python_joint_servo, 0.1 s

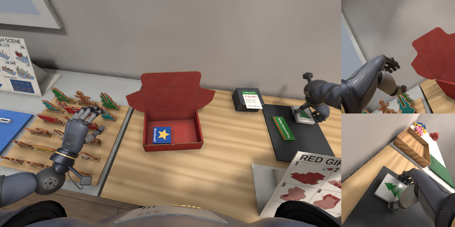R joints 77 57 -115 50 66 -60 112, 531 -671 846, 7 -1 -100, -14 -99 0, 70, tips 16 1 125, 21 86 126, 4 86 125, -13 86 122, -27 84 109. L joints -9 84 -52 132 90 59 -41, 402 253 998, 82 -28 -50, -48 16 -86, 55, tips 15 -12 124, 21 -82 125, 4 -82 125, -13 -82 122, -28 -84 109. Torso joints 748. Base. Head 0 56. Camera 123 -1 1448, 57 0 -82, 0 -100 0
right.servo_j([1.349, 1.000, -2.014, 0.876, 1.147, -1.050, 1.946])
right.gripper.move(0.070)
right.move_thumb(0.016, 0.001, 0.125)
right.move_index(0.021, 0.086, 0.126)
right.move_middle(0.004, 0.086, 0.125)
right.move_ring(-0.013, 0.086, 0.122)
right.move_little(-0.027, 0.084, 0.109)
left.servo_j([-0.158, 1.467, -0.900, 2.307, 1.572, 1.024, -0.721])
left.gripper.move(0.055)
left.move_thumb(0.015, -0.012, 0.124)
left.move_index(0.021, -0.082, 0.125)
left.move_middle(0.004, -0.082, 0.125)
left.move_ring(-0.013, -0.082, 0.122)
left.move_little(-0.028, -0.084, 0.109)
torso.move(0.748)
base.move(0.000, 0.000, 0.000)
head.move(0.000, 0.969)

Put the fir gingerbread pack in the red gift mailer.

right.servo_j([1.469, 1.127, -2.035, 1.164, 1.026, -1.110, 1.969])
right.gripper.move(0.056)
right.move_thumb(0.016, 0.011, 0.125)
right.move_index(0.021, 0.080, 0.126)
right.move_middle(0.004, 0.084, 0.125)
right.move_ring(-0.013, 0.084, 0.122)
right.move_little(-0.028, 0.084, 0.109)
left.servo_j([-0.158, 1.469, -0.899, 2.309, 1.573, 1.025, -0.721])
